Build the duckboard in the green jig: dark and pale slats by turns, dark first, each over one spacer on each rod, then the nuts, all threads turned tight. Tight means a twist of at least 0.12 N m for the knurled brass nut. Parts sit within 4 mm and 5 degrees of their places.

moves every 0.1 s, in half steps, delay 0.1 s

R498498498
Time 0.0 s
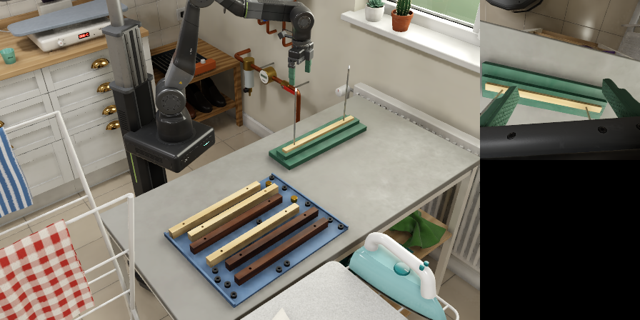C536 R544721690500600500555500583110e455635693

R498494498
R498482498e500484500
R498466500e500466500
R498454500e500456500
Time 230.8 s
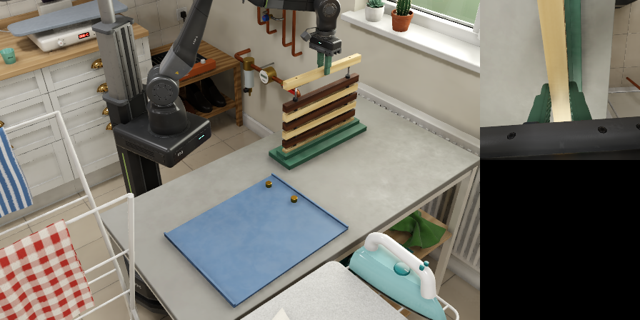C536 R562702661500600495439504579021e472618670

R496508501
R498508500
R498508500
R496508501
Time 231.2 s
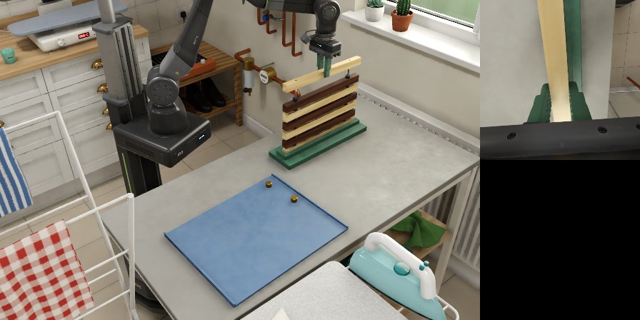C536 R562704661500600495439504579021e473619671

R496510501
R496510499
R498510498
R498508498
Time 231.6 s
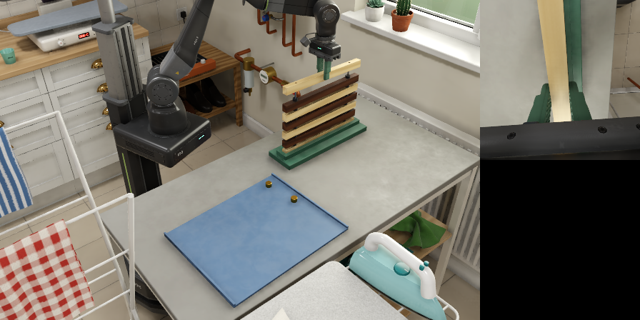C536 R562707661500600495439504579021e474619671

R496508501
R496504501
hold
hold
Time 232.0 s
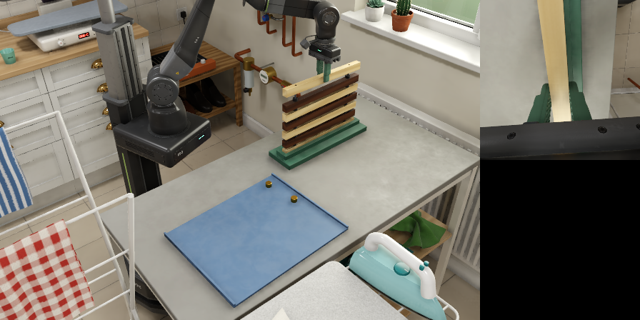C536 R562709661500600495439504579021e474619671

hold
R498498498
R498506498504500499500
R498514498508500501500
R498516498508500501500
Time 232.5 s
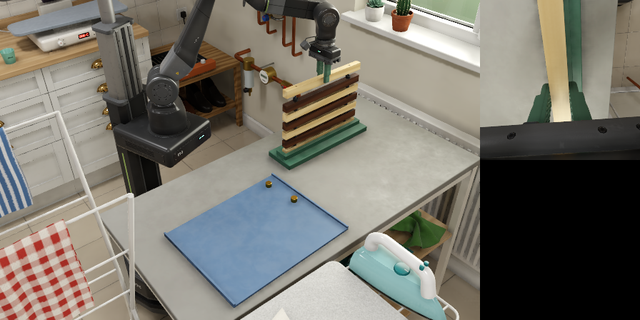C536 R562710661501600497439503579021e474620670

R496514499506500501510
R496508499
R496504499
hold
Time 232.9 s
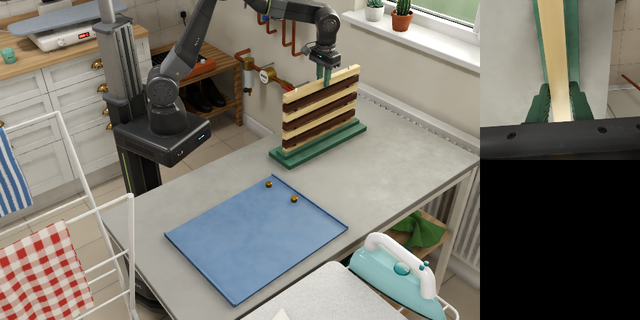C536 R562713661500600500439500579031e476620669

hold
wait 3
R498486498
R496468499
R489446494500498500500
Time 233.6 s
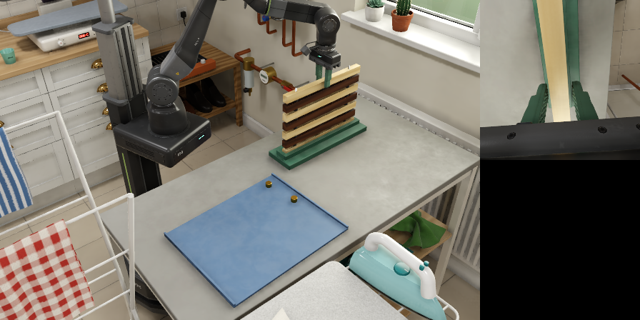C536 R562712661500600500439500579031e476620669

R481434485500496500500
R461440466500488498500
R440456448500480500500
R425472434500474500500
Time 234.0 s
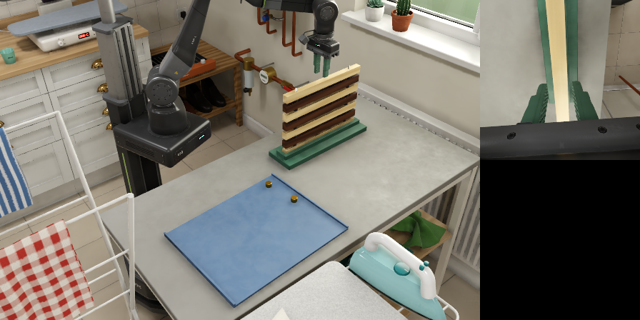C536 R556699656500600500434500575031e466614666

R424484428500468500500
R426498426500466500500
R428508428498464500500
R435520432498464500500
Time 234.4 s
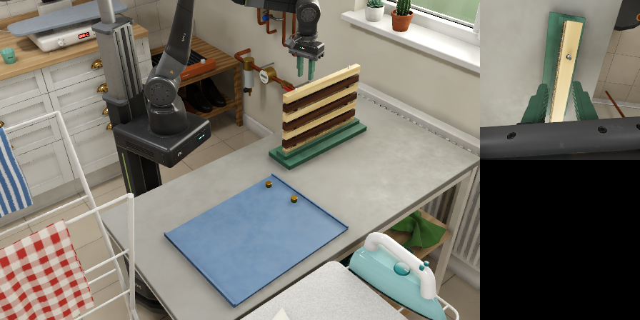C536 R542697643500600501420500560031e456610662

R440528438498464500500
R447538441500464500500
R453544443500464500500
R458550447498464500500
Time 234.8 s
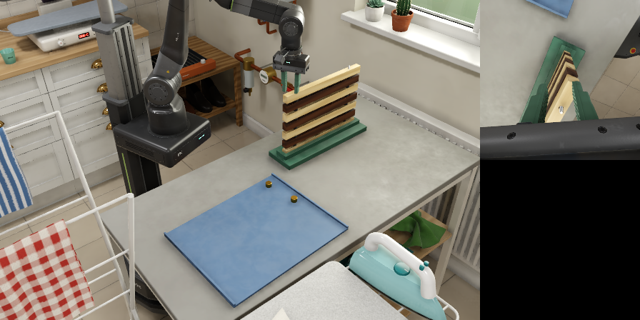C536 R530703629501600500407500536031e450608658

R463556450498464500500
R467560453500464500500
R469564455500464500500
R472570458498464500500
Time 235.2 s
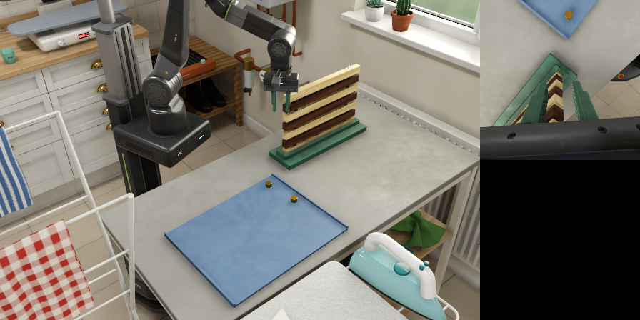C536 R522715618500600501400500510031e451609654

R474572460498464500500
R479576461500464500500
R479580461500464500500
R481588461498464500500
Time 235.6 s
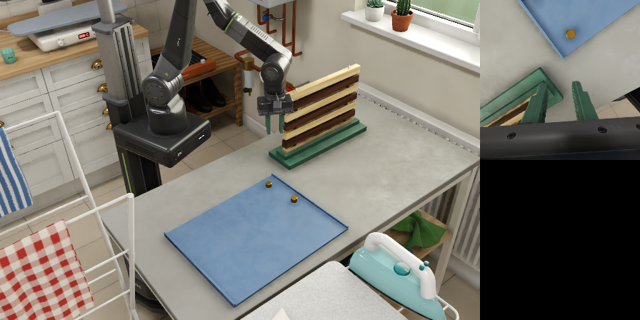C536 R516731609500600501402500482031e458612648

R483592462498464498500
R483594462500468498500
R483592464500472500500
R486582470500478500500
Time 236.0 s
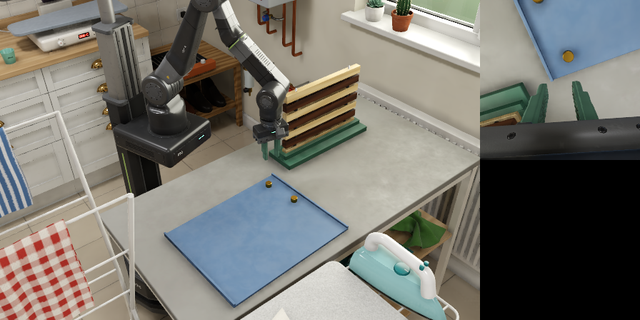C536 R513751600500600500410500457031e470620638

R490566477498484498500
R494546489
R495528497
R498512500500500500500
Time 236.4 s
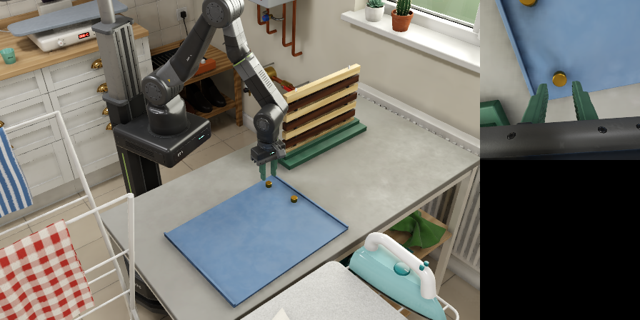C536 R511767595500600500415500447031e479629631

hold
hold
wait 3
R500498502
hold
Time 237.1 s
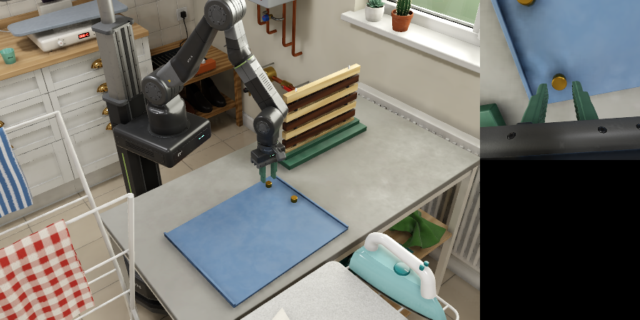C536 R511768595500600500416500446031e480630630

hold
hold
R498512500
R498524500
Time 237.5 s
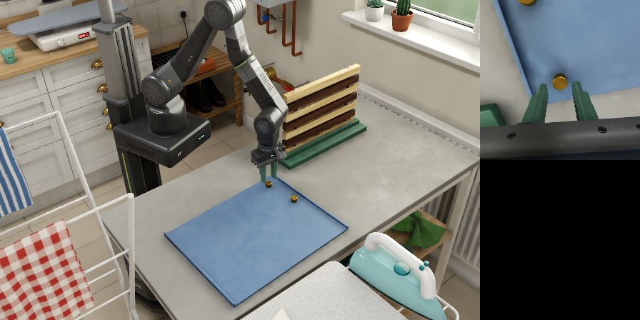C536 R511768595500600500416500447031e480630630

R500528500
R498526502500500500469
R498518502
R498510500
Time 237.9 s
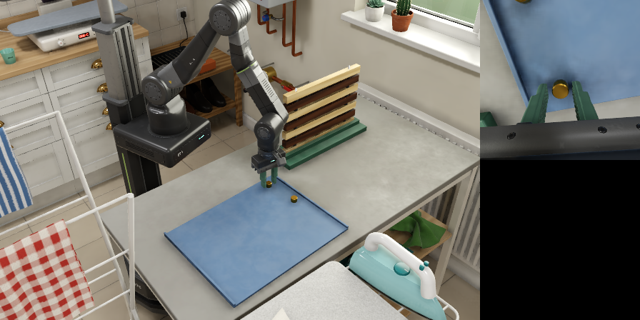C536 R511774595500600500416500447031e483633628

hold
hold
hold
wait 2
R498486502
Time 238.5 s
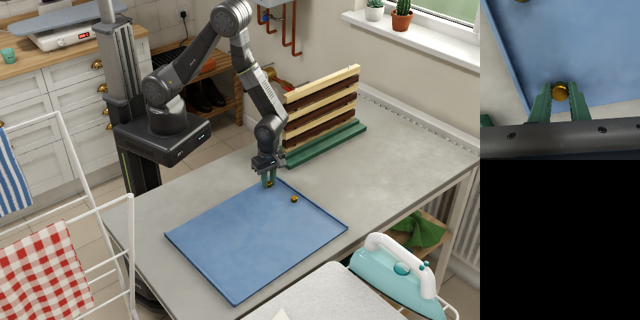C536 R511775595500600500416500447021e484634628

R498470502
R499444504
R501420508500496500500
R507404517500490500500
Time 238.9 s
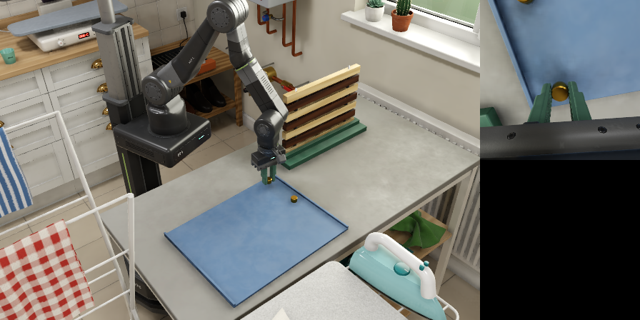C536 R511769595500600500416500446021e480630630

R512400524500484500500
R516400532500478500500
R517400536500476500500
R519402539500474500500
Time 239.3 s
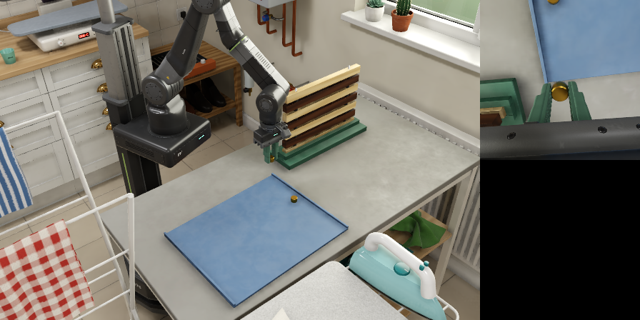C536 R514748600500600500422500437021e468619640

R520404541502472502500
R522404543502470502500
R523406547500470500500
R525408550500470500500
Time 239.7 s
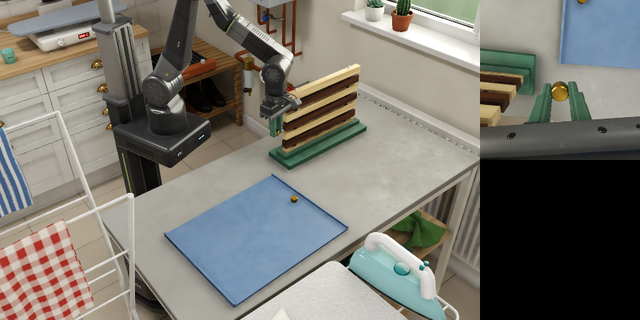C536 R519727609500600500437500422021e457612649

R528412554500472500500
R531420559502472500500
R534428567502474500500
R538442576500476500500
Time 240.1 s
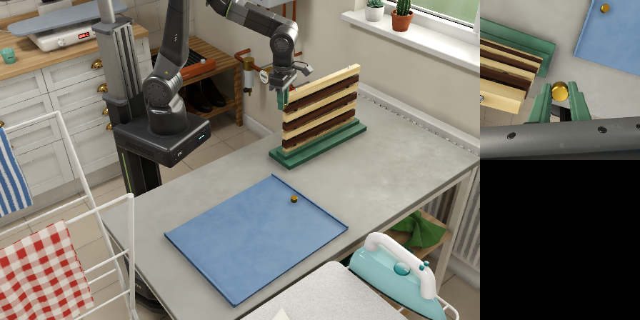C536 R525708620500600500455500411021e450608656

R541460580500478500500
R537486571502484500500
R528506556502490500500
R516516534
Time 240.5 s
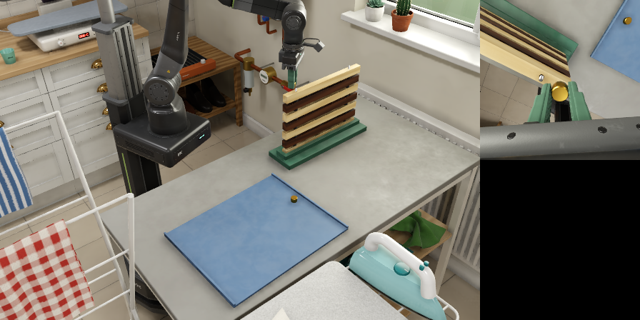C536 R534700637500600500470500405021e450608661

R505516515
R499510504
R498504500
hold
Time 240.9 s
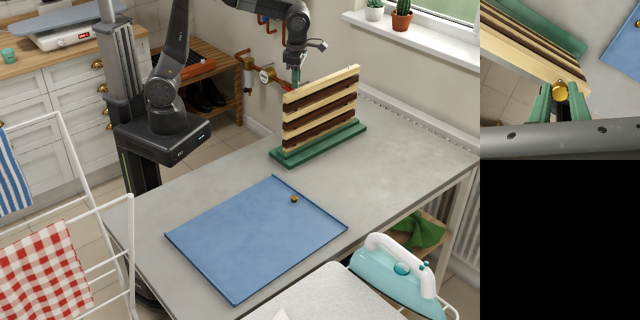C536 R536703641500600500472500404021e453609662

hold
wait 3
R496498499
hold
hold
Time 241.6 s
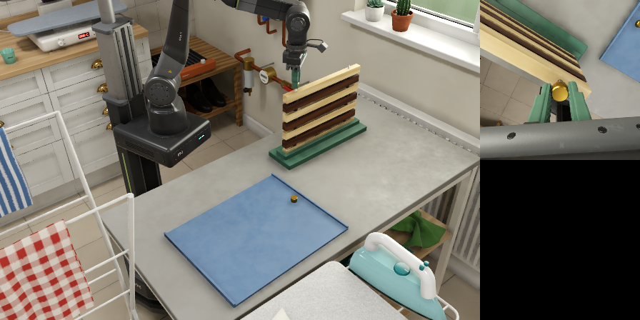C536 R536703641500600500472500404021e453609662

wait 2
R498502500
R498508500
R498510498
R498510498
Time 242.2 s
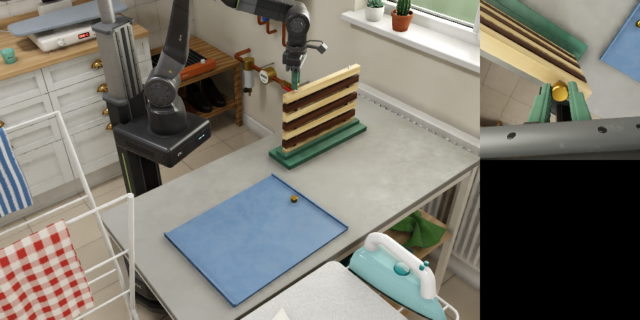C536 R536704641500600500472500404021e453609662

R498510500
hold
hold
R498502498500546500500
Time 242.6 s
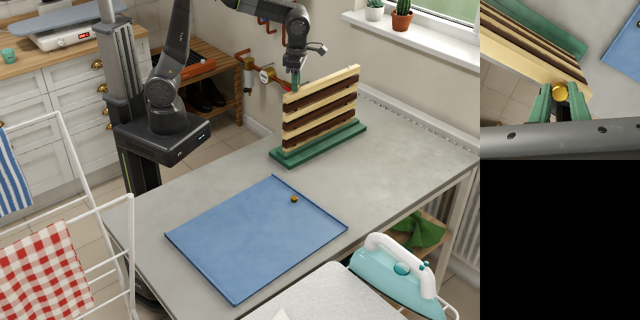C536 R536706641500600500472500404021e454609662

R498502498500592500500
R496502501500610500500
R496502501500612500500
R498502498500614500500
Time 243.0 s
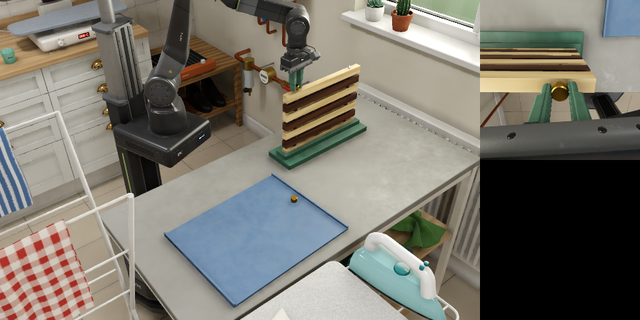C536 R536706641500600500420500440021e454609662

R498502498500614500500
R498502498500614500500
R496502501500612500500
R496502501500612500500
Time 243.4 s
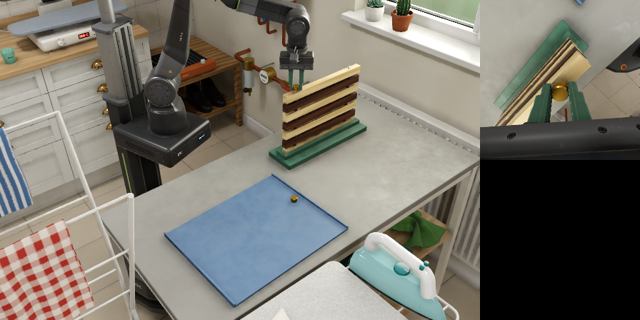C536 R536706641500600500404500529021e454609662

R498502498500614500500
R498502498500614500500
R498502498500614500500
R496502501500614500500
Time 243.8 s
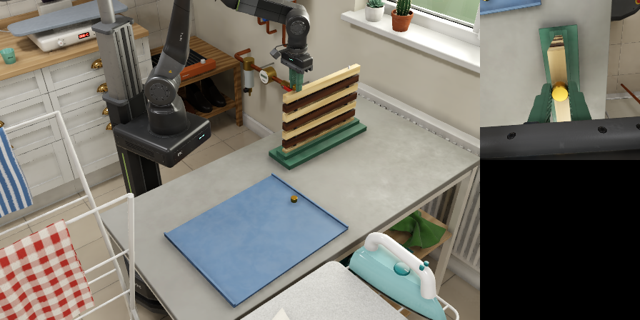C536 R536706641500600500449500586021e454609662

R498502498500612500500
R498502498500612500500
R498502498500614500500
R496502501500614500500
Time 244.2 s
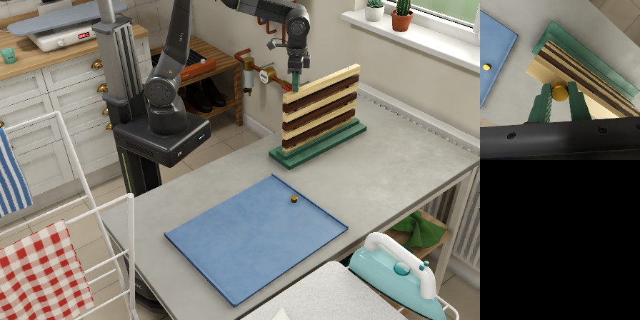C536 R536706641500600500529500596021e454609662

R496502501500614500500
R498502498500612500500
R498502498500612500500
R498502498500614500500
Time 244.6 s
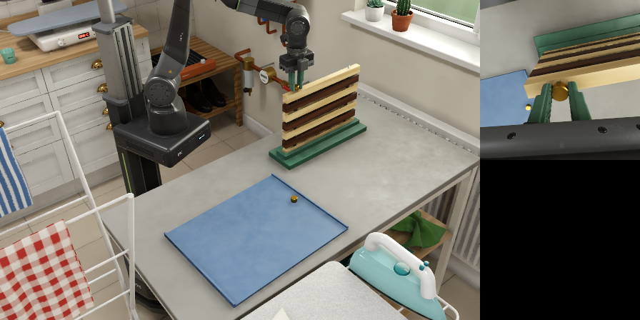C536 R536706641500600500591500543021e454609662

R496502501500614500500
R496502501500614500500
R498502498500614500500
R498502498500612500500
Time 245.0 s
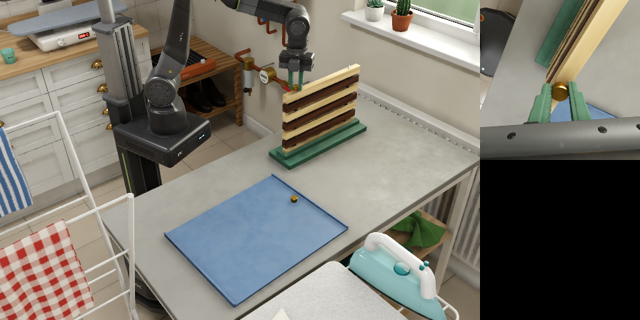C536 R536706641500600500592500461021e454609662

R498502498500610500500
R496502501500602500500
R496502501500588500510
R498502500500560500509
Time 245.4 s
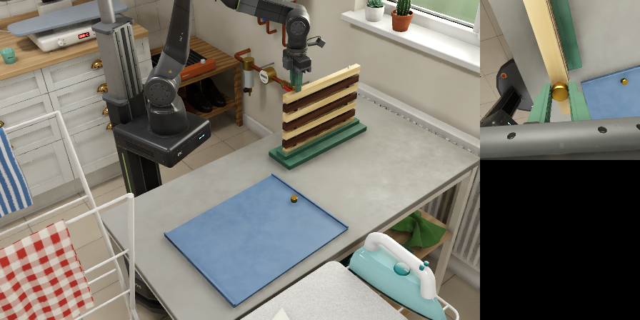C536 R536706641500600500538500408021e454609662

R498502498500532500500
R498500498500514500500
hold
hold
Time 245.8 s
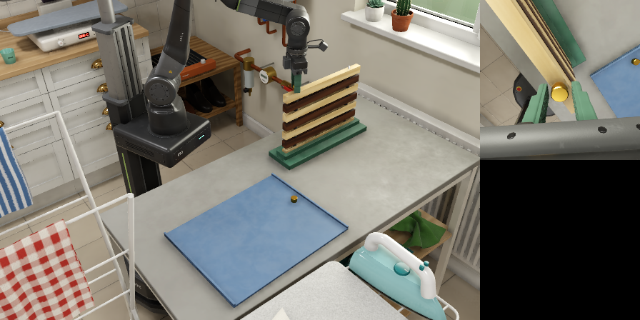C536 R536706641500600500517500401030e454609662

hold
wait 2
R498500500500454500500
R498500500500406500500
R498498500500388500500
